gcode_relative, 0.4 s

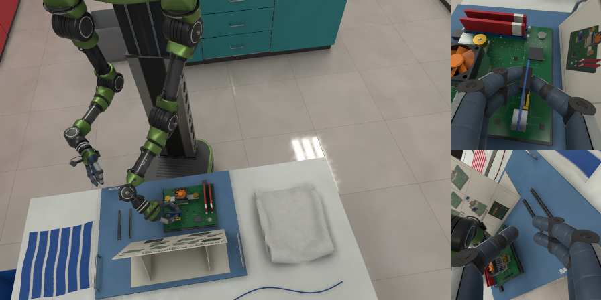R 521 -148 945, 68 40 -61, -21 -70 -69, 16, tips 0 -17 145, 12 16 147, -12 16 147. L 603 193 849, -24 74 -63, 96 26 -5, 5, tips 0 11 144, 12 -11 146, -12 -11 147. Base. Camera 1184 506 2247, -55 -7 -83, -9 100 -3

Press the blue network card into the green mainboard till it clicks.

T1 G91 G1 X0.4 Y-0.3 Z-0.3 A0.0 B0.0 C0.0 S16.1
T2 G91 G1 X0.9 Y0.3 Z-3.7 A0.3 B0.4 C0.9 S0.0
